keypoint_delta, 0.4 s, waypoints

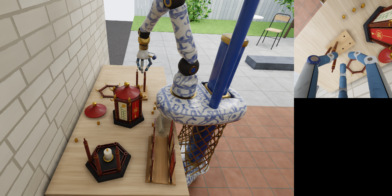R -3 535 1042, 1 100 -1, -93 0 -36, 31, tips 0 -23 146, 20 12 146, -20 12 146. Base. Camera 765, 3 60 80, 100 -4 0

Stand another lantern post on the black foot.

R515525535495499501503499505t500500500i499500500m500500500 B500500500
